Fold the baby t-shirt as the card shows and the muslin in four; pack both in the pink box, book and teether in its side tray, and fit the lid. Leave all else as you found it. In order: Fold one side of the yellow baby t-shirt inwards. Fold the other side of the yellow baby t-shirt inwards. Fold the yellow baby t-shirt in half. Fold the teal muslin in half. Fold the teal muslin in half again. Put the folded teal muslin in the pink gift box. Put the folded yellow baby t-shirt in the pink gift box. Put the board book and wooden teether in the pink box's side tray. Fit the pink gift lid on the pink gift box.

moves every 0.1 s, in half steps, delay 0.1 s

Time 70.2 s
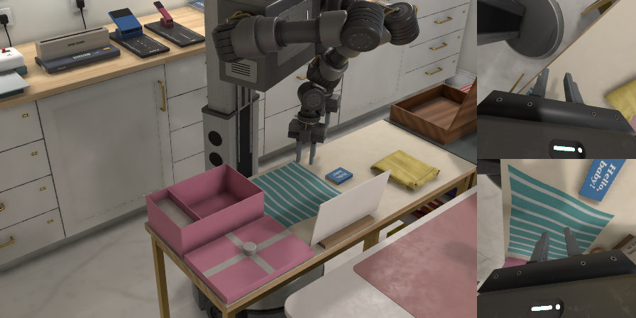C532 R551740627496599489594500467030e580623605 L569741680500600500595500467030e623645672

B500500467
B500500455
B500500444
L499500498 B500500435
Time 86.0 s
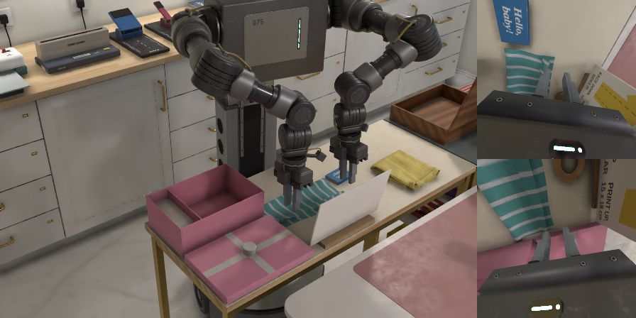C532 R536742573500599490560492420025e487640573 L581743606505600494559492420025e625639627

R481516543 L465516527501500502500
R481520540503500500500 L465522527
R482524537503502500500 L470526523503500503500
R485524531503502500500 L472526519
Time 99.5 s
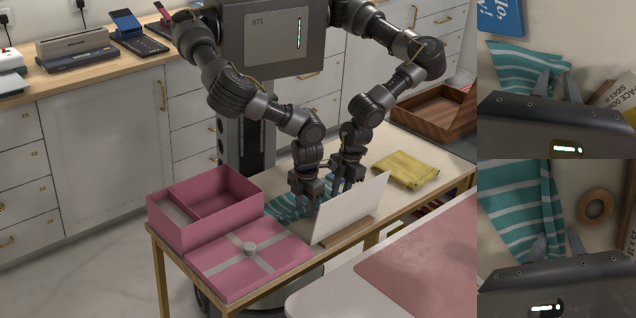C532 R549758586503600503559500420041e495655576 L575758603483598488559500419028e634656633

R501500483498500501500
R497500484 L498500501499500498497
R494500484497500503500
R490500482 L500498503500500500497
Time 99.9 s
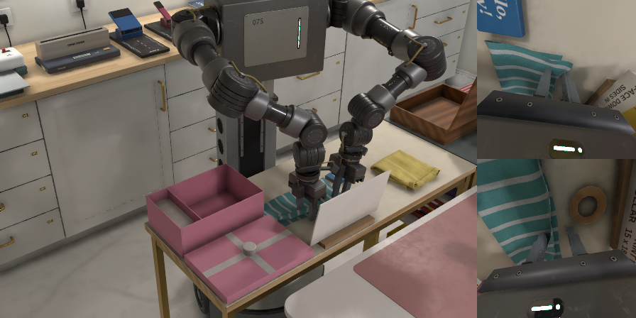C532 R549758583502600502559500420041e496655576 L575758603483598487559500419022e634656633

R489500484497500503500
R486500483498500504500 L500500500500500500497
R485500486
R485500489498500501500 L500500500500500500497
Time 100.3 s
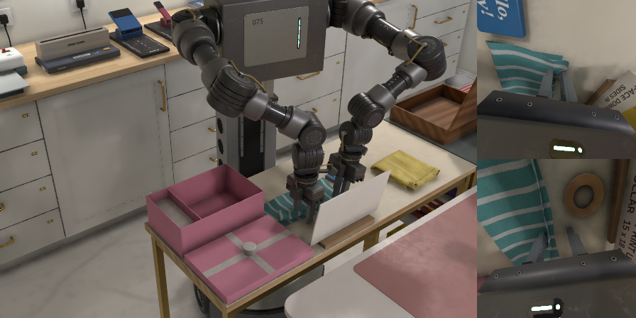C532 R546758579500600500559500420041e496655576 L575758603483598488559500419016e634656633

R484500490498500501500
R484498490 L498500501500500500497
R484498487498500501500
R484500487497500503500 L498500501500500500497
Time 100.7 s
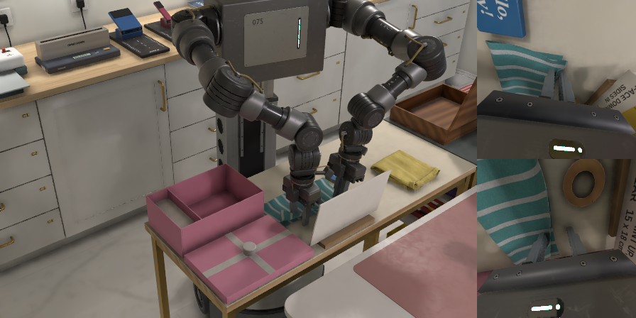C532 R543758577499600500559500420041e493654575 L575758603483598488559500419010e634656633

R485500489
R487500490 L500500500500498500497
R488500492e497492497
R488500492498500501500e499490498 L500500500500500500500
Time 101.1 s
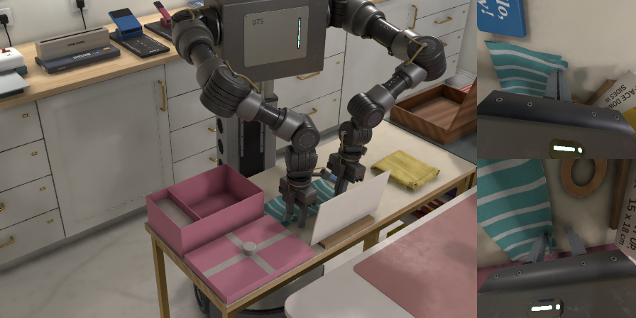C532 R540758575498600499559500420041e492654575 L575758603483598487560500420002e634657633

R490498495e499494498
R493500495
R496500498 L498500501500500500508
hold
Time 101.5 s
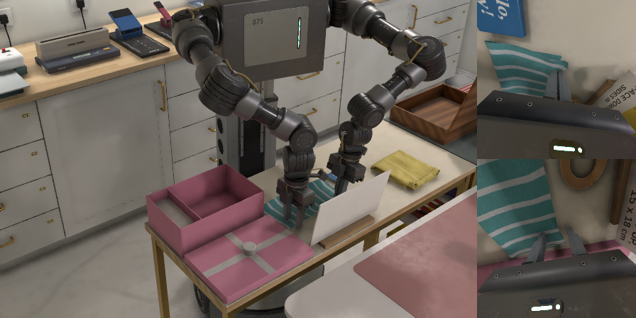C532 R538758574497600498559500420041e491653574 L575758603483598487559500420002e634657633

hold
hold
R500500500
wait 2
R500500500501500502497 L501500502500500500532
hold
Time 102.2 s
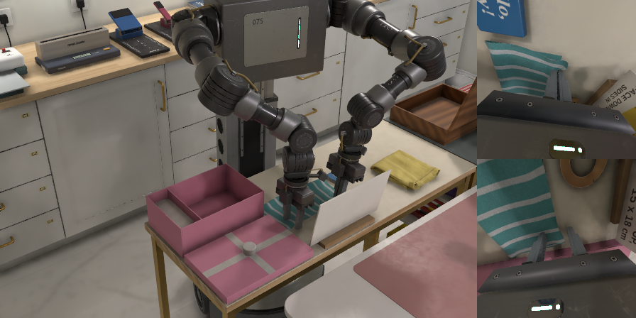C532 R538758574497600498559500420041e491653574 L575758603483598488559500420002e634657633

hold
R500500500500500500497
hold
hold
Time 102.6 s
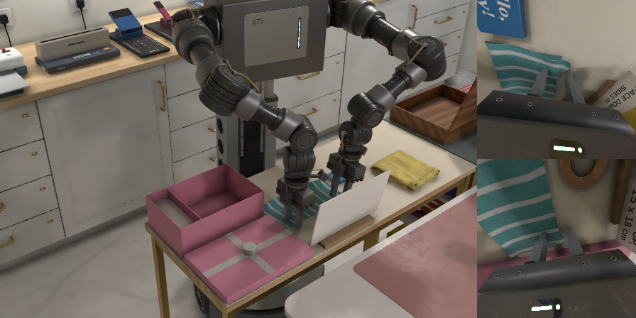C532 R538758574497600499560501420035e491653574 L575758603483598488559500420034e634657633

R500494500 L503498495
R500484500 L511498485
R500474500500502497500 L517498477
R498468501502504496500 L520498475
R497466503502508496500 L516490479502504499500
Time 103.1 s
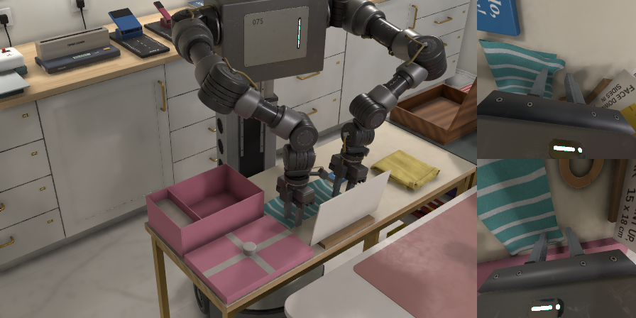C532 R538756574498600499559500419035e490651574 L577758601483598488559500420034e635656633

R494464508502514496500 L508476485500512497500
R493468516502518496500 L499464490500518497500
R491474521500522494500 L495458494500522497500
R491480523500524494500 L492460494500526497500
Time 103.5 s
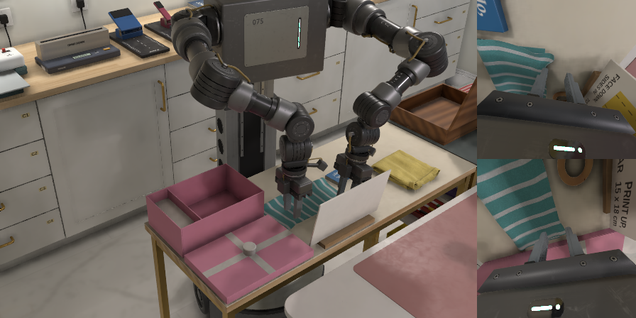C532 R537749575501600500552499415035e485647573 L579754597484598489554500416034e635653632

R491486523502528496500 L492470494500528497500e487468490
R492488525502528496500 L491480492499528498500e487472488
R492490525500528497500 L492486494500528500500
R494490526500528497500 L490486495500528500500
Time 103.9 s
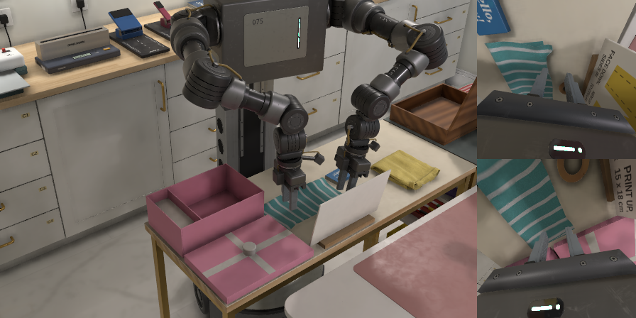C532 R536745580504600500535498407035e481646572 L577747596483598492537499407034e632646631

R495490525502528496500 L490488495500528500500
R495492525502526496500 L489488493499528498500
R497492527502526496500 L489488493500528497500
R497492527500528497500e500498500 L489488493502528499500
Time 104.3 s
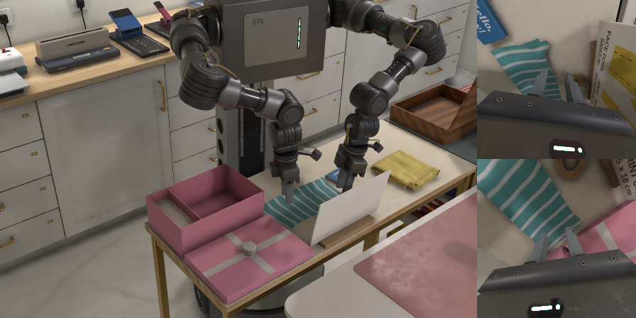C532 R535743585507600499517498401035e478647571 L575745595483598495518498402034e629643629

R496494530500528497500e503496500 L488490495500528500500
R498494528500528497500 L489492493500528500500
R499494530502528496500 L488494495499528498500
R501494528502526496500 L488492495499528498500
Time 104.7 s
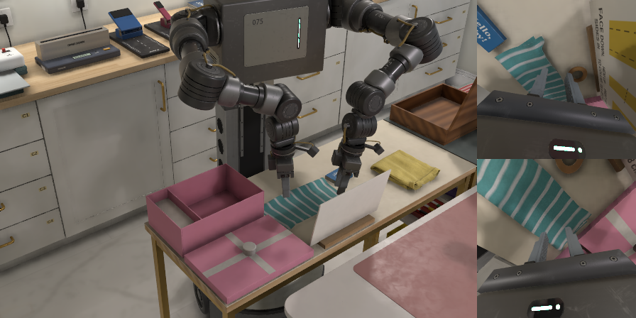C532 R534742591509600498497498400035e478647571 L573743594483598499498499400034e625641627

R499496530502526496500 L486494496502528499500
R500496531500528497500 L485494495502528499500
R502496533500528497500 L485494495499528498500
R503498531500526497500 L485496497499526498500
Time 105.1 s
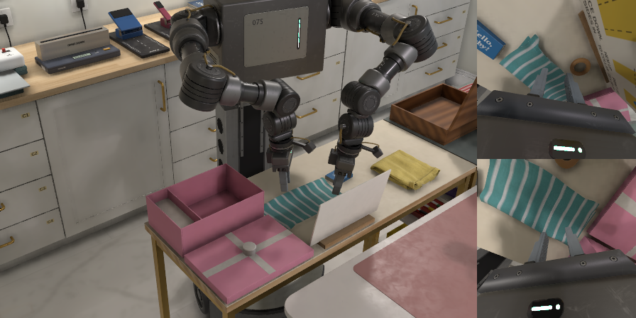C532 R534741597511599496478499403035e479648571 L570742592484599503478499402034e621639625

R503498531502526496500 L485496497500526500500e474488491
R503498529502524496500 L485498497500524500500e474490491
R502498527500522497500 L485498497500522500500e478490493
R504500523500518497500 L486500499500518500500
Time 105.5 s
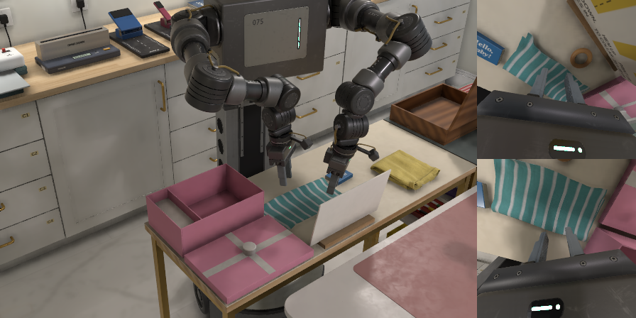C532 R535741603513599495460500408035e482649572 L567741592485599505461499408034e616637624

R504500520502516499500 L490500501499516498500
R503500516502514499500 L492498499499514498500
R502500514500510500500 L492498499502512499500
R501500510499506498500
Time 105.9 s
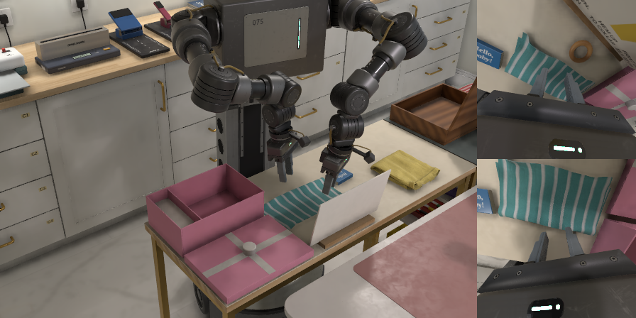C532 R536741607513599494450501414035e486650573 L565741592486599506450499413034e612636622

L497500500500502500500
hold
hold
hold
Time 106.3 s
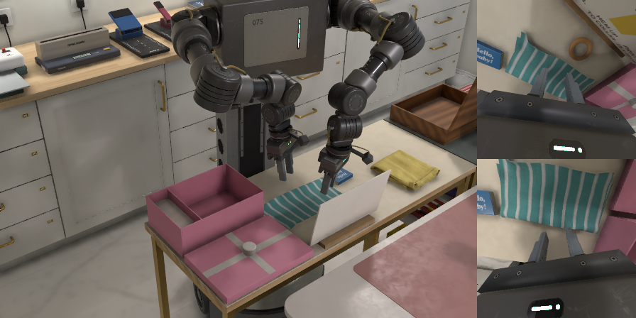C532 R536741608514599493447501415035e487650573 L564741592486599507448499415034e611636622

hold
R503500500 L503500500 B500500498
L504500502 B500500496
R504500502 L505500503 B500500493
R504500502500498500500 L505500503500498500500 B500500491
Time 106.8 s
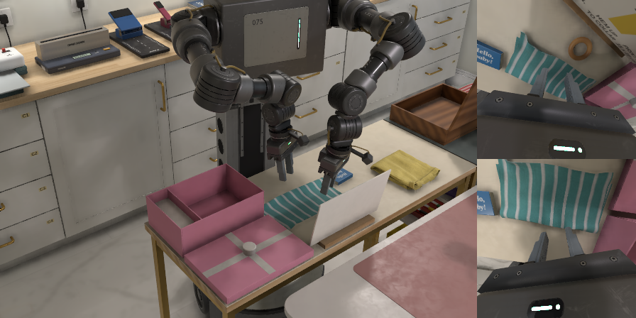C532 R536741608514599493447501415035e487650573 L564741591486599507447499415034e611636622

R507498502 L508498503 B500500490
R510498502500496500500 L512498505500496500500 B500500488
R515500503500496500500 L516500507500496500500 B500500486
R517500504500496500500 L518500508500496500500 B500500484
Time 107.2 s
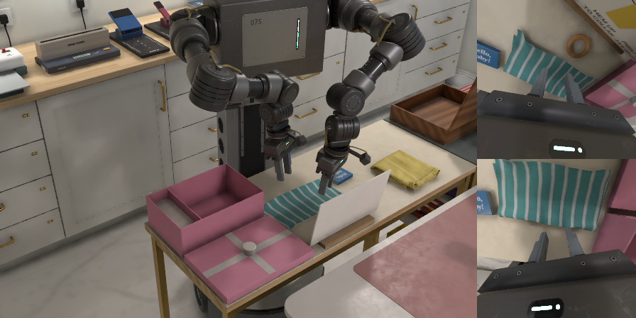C532 R534740608513599493446501416035e484650575 L562741591486599507446499416034e610636620

R520500504500494500500 L522500510500494500500 B500500483
R520500504500494500500 L525500510500494500500 B500500481
R524500506500492500500 L526500512500494500500 B500500480
R525500505500492500500 L529500512500492500500 B500500479
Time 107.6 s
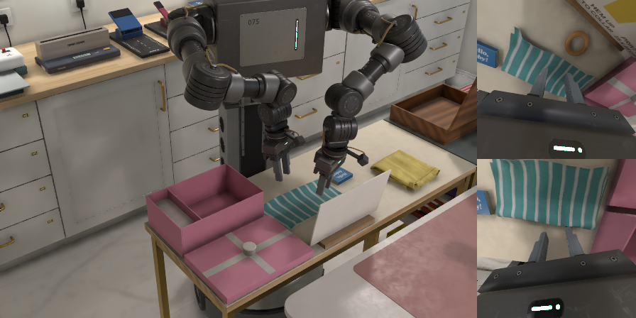C532 R533741608513599493444501417035e481650577 L561741590487599508445499417034e611635616

R528500505500492500500 L533500514500492500500 B500500478
R529500507500492500500e526496506 L536500514500492500500 B500500477
R529500507500492500500e525496505 L537500516500490500500 B500500477
R531498505500490500500e526496506 L537498516500490500500 B500500476
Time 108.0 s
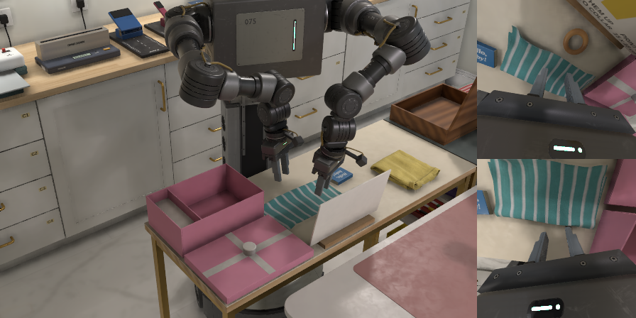C532 R532741608513599493444501417035e477650581 L560741590486599508444499417034e612635612

R534500505500490500500e525500505 L538500517500490500500 B500500475
R534498505500490500500e529496507 L537500516500490500500 B500500475
R533500508500490500500 L540502516502490499500 B500500476
R535500507500490500500 L541500517502490499500e536492514 B500500476
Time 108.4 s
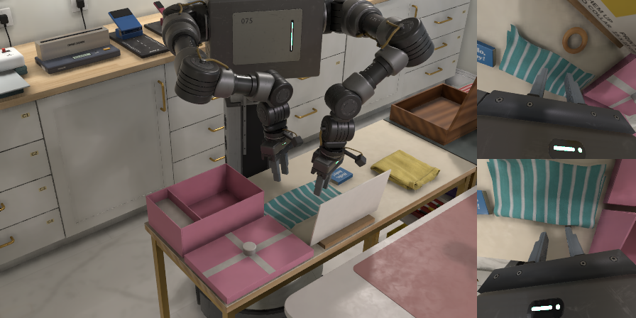C532 R532741607513599493443501418035e474650585 L559741590486599507444499417034e613635608

R535500507500490500500 L541498517500490500500 B500500476
R535500507500490500500 L538500517500490500500 B500500477
R532500507500490500500 L539500514500490500500 B500500478
R532498507500490500500 L539498514500490500500 B500500479
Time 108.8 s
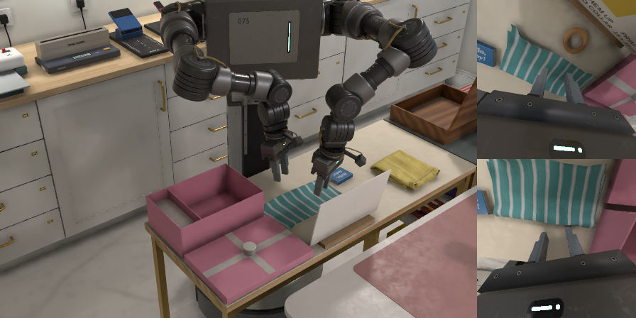C532 R532741607513599493444501417035e472650589 L559741590487599508444499417034e614634604

R531500505499492498500 L537498516500492500500 B500500480
R531500505499492498500 L536500514500492500500 B500500481
R529500507500492500500 L533500514500492500500 B500500483
R526498506500492500500 L530500514500492500500 B500500484
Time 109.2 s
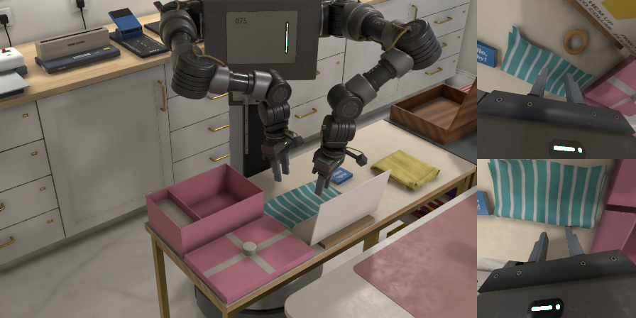C532 R532741607513599492444501417035e470650593 L560741590487599508444499417034e615634601

R524500506500492500500 L529500512500492500500 B500500486
R522500505500492500500 L528500511500492500500 B500500487
R521500506500494500500 L525500510500494500500 B500500490
R518500503500496500500 L522500510500496500500 B500500492
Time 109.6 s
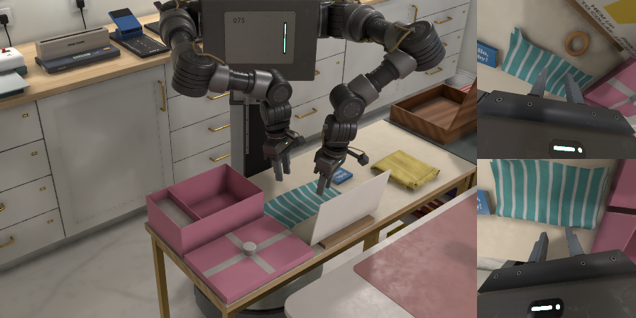C532 R533741608513599493445501416035e470650596 L561741590486599507446499416034e617634599

R515500503500496500500 L518500508500496500500e514494507 B500500494
R513500502500496500500 L514500507500496500500 B500500495
R510500502500496500500 L510500505
R507500502 L510500505502498499500
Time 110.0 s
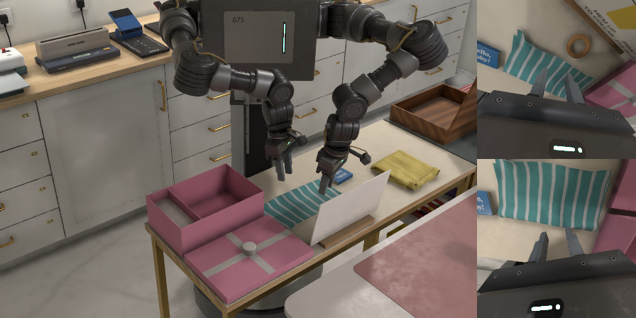C532 R535741608513599493446501416035e471650598 L563741591486599507446498416034e619633598

L508500503
R504498502500498500500 L507500502500498500500
hold
hold
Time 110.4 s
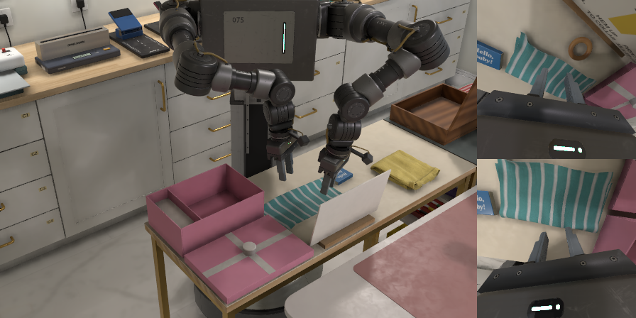C532 R536740608513599493447501415035e472650598 L564741591486599507447499415034e620633599

hold
R501500502500504500500 L496500498500504500500
R504502502500508500500 L493502498500508500500e495510497
R508506503500512500500 L487504498500512500500e493520495
R510510505498516501500 L485508497502516499500e491522492
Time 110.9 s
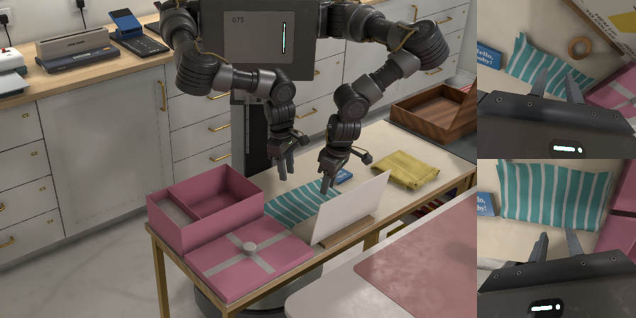C532 R536741608513599493445501416035e473651598 L563741591487599507445499416034e620634599

R510514505498518501500 L482514494502518499500e480518488
R508520503497520500500 L480520496502520499500e473516487
R510526505499520498500 L482526497500520500500e470514486
R510530505499520498500 L485528497500520500500e474516488
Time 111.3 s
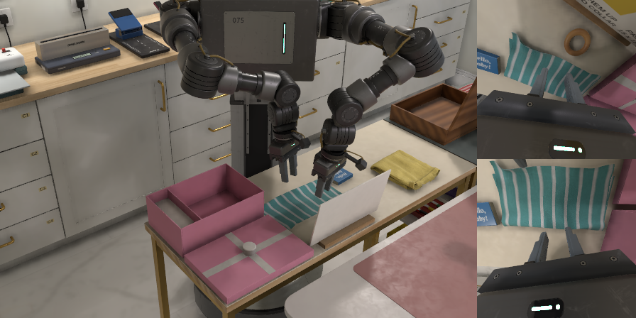C532 R538743609511599490435500424035e476653599 L560744591488599510436500423034e616638597

R510532502498520501500 L487532498500520500500e479532491
R510536502498520501500 L490536501502520499500e485542492
R510536499500518500500 L492536499500518500500e486538493
R508538501499514498500 L492538499500516500500e483534496
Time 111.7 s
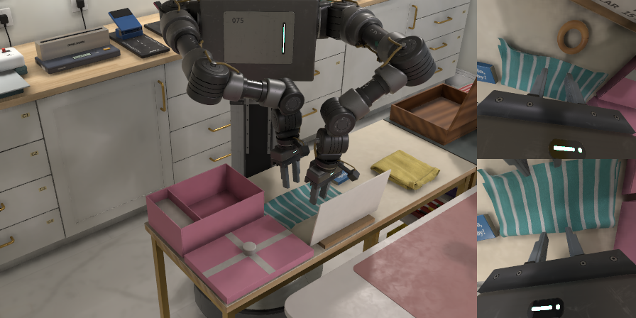C532 R540750610510599488425499433035e480659601 L557750590490599512425501433034e611644595

R504536502499510498500 L493536501498512501500e489530496
R503528500500508500500 L496528501e489518496
R501516502 L498516501500502500500e493510498
L500506500500502500500
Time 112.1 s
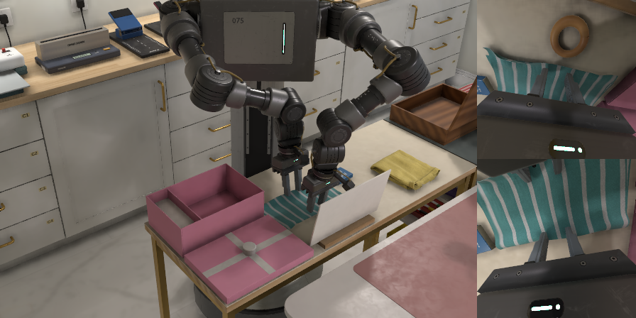C532 R541757610509599487420500440035e482665602 L556757590491599513420500440034e609649594

R498502501
hold
hold
R500500500
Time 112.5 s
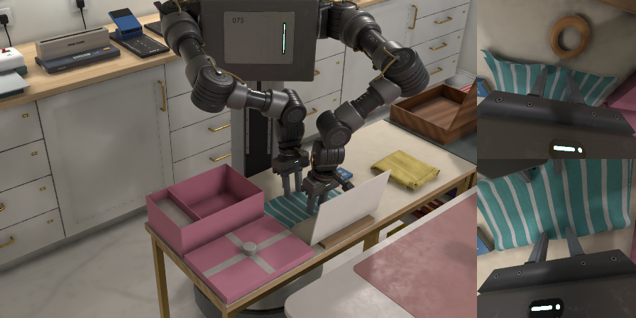C532 R541758610509599487420500440035e482665603 L556758590491599513419500441034e608650594

hold
R500502500 L500502500
R500504500 L500504500
R500504500 L498506501
R502504499 L498504501
R502504499 L498504501
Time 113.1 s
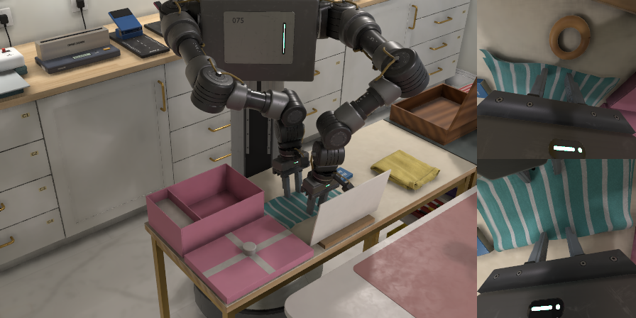C532 R541759610509599487420500440035e482665603 L556759590491599513419500441034e608650594

R500506500 L498506501
R500506500
hold
hold
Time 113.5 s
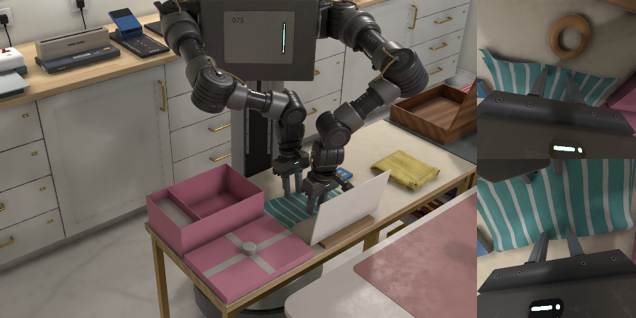C532 R542759610509599487420499440035e483666603 L556759590491599512419500441034e608650594

hold
R500506500502500499497 L501504502500500500497
R500504500
hold
R500504500500500500497 L500506500501500502497
hold
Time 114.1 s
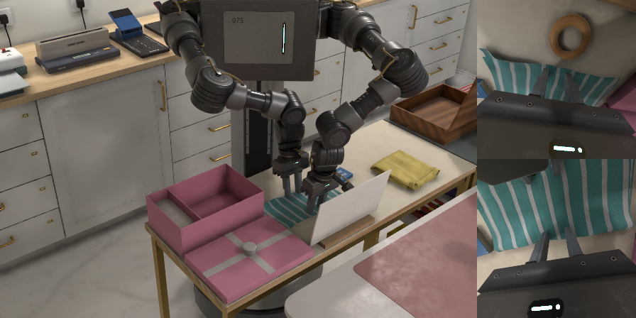C532 R542759610509599487420500440032e482666603 L556759590491599512419500441031e608650594

R500504500500500500497 L500504500500500500497
hold
R500506500502500499497 L500504500500500500497
L500506500
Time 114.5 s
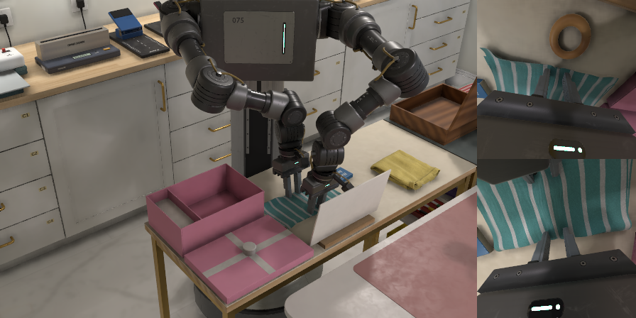C532 R542759610509599487420499440027e482666603 L556759590491599512419500441026e608650594

R500504500500500500497 L500506500500500500497
hold
R502504499500500500497 L502504499501500502497
hold
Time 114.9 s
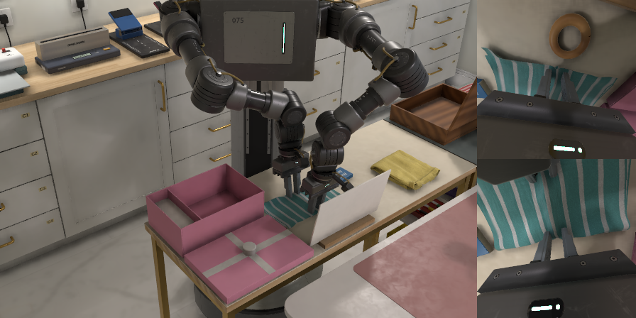C532 R542759610509599487420499440021e482666603 L556759590491599512419500441020e608651594

R500506500502500499497 L500506500500500500497
hold
R500504500500500500497 L500506500500500500497
hold
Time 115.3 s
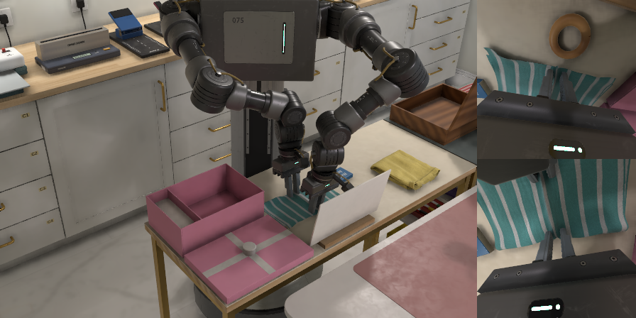C532 R542759610509599487420500440016e482666603 L556759590491599512419500441015e608651594

R502506499500500500497 L503504500500500500497
hold
R499504498502500499497 L500506500502500499497
hold
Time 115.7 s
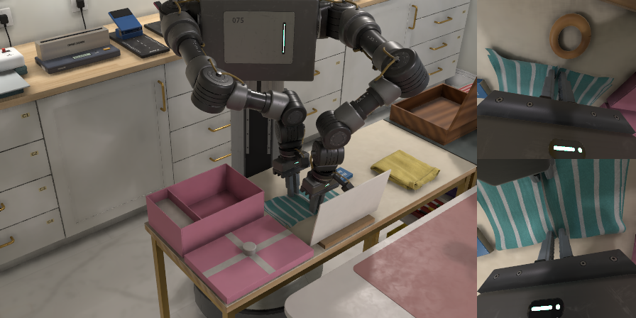C532 R542759610509599487420500440011e483666603 L556759591491599512419500441009e608651594

R500506500500500500497 L500506500500500500497
hold
R500504500
L502504499
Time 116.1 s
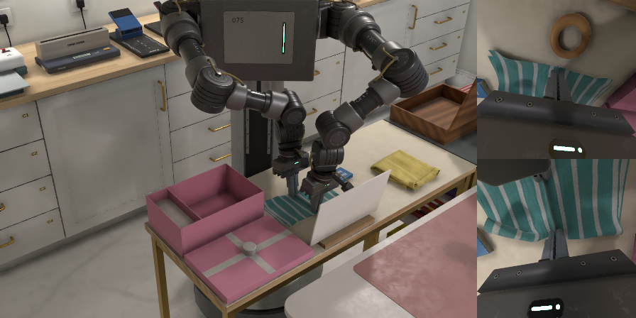C532 R542759610509599487420500440002e482666603 L556759591491599512419500441002e608651594

hold
R500506500 L500506500501500502508
hold
hold
R500504500
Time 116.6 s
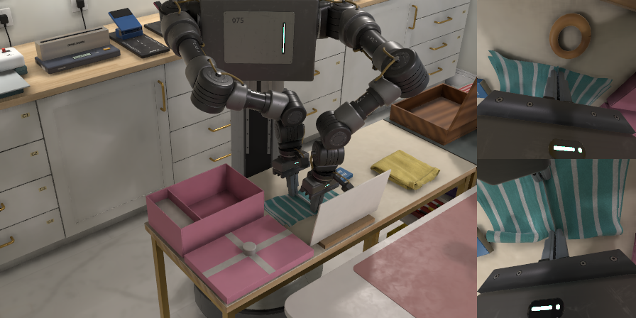C532 R542759610509599487420500440002e482666603 L556759591490599512419500441002e609651594

hold
R500506500 L502504499
hold
hold
R500504500 L500506500
hold
hold
R500506500
L502504499
hold
L500506500
R500504500
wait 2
R500500500 L500500500
R500494500 L502494499
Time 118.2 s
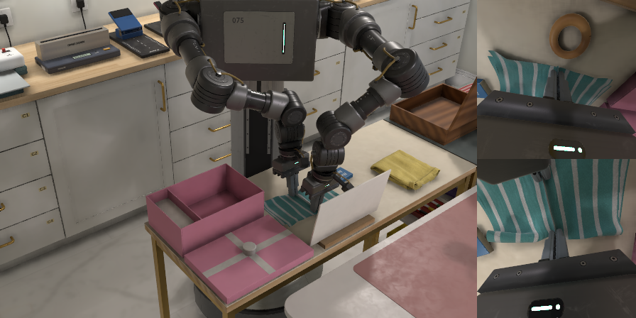C532 R542759610509599487420500440002e482666603 L556759591490599513419500441002e609651594

R499486498 L502486499
R500478500 L500480500
R498472501 L498472501
R498468501 L500468500
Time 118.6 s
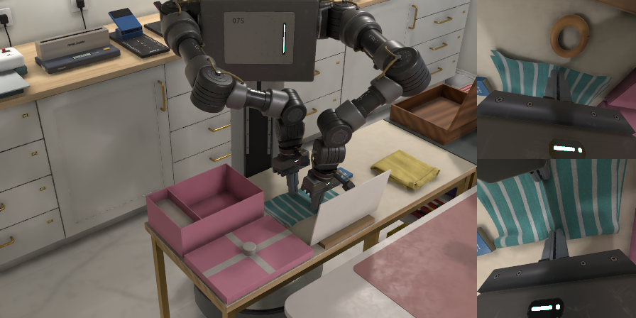C532 R542756610509599487420500440002e482664602 L556756590490599513419500441002e609649594

R498464501 L499464498
R498462501 L499464498500498497500
R498462501 L500462500
R498462501 L500462500
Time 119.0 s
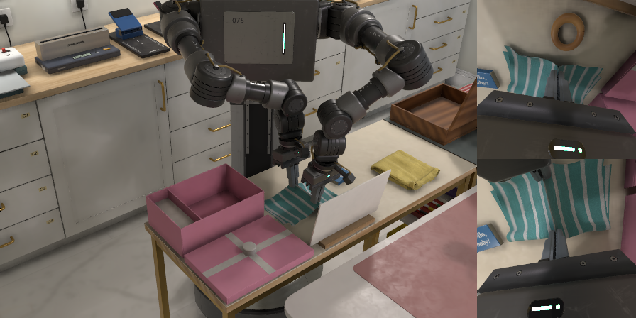C532 R541749610509599487420500440002e481660601 L556750590491599513420500441002e610644594

R498462501 L500462500
R500462500502500499500e496468495 L500462500e503470503
R500462500e496464495 L500462497e503464503
R498462501e500456497 L499462498
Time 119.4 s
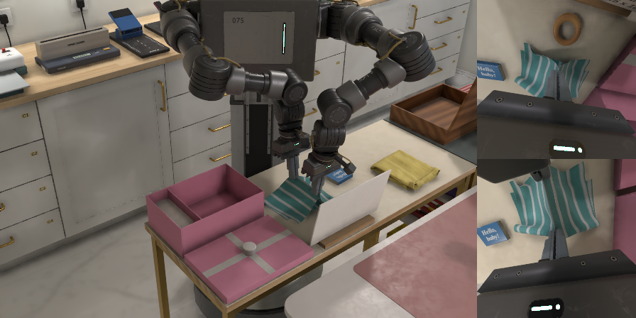C532 R541742610510599487420500440002e481654601 L556742590491599513420501440002e611638595

R498464501e504450499 L499464498
R497462500e502452499 L499462498e501484504
R496462498 L497462497e504474505
R495464497 L496464498500498500500e501474504
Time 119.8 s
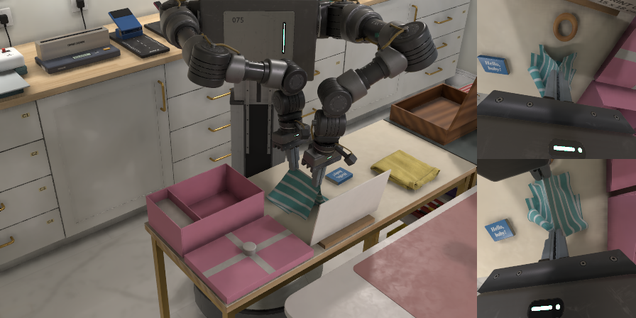C532 R541734610510599488420501440002e481645600 L556734590491599513420501440002e612633596

R490466495500498500500 L493466495e498472504
R489466493 L492466494e498476504
R490472495e492472499 L493472495e494482502
R495476497e496466501 L496476495e497482503
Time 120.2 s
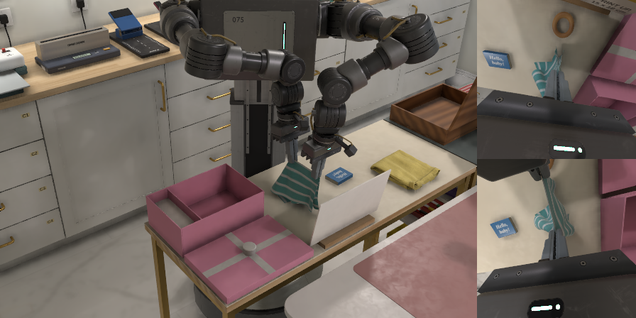C532 R540727609510599488420501440002e479640600 L555727589491599513420500440002e612627597

R495482497e497468503 L497482497500498500500
R496486498e501472504 L497486497
R497492500
L499496498
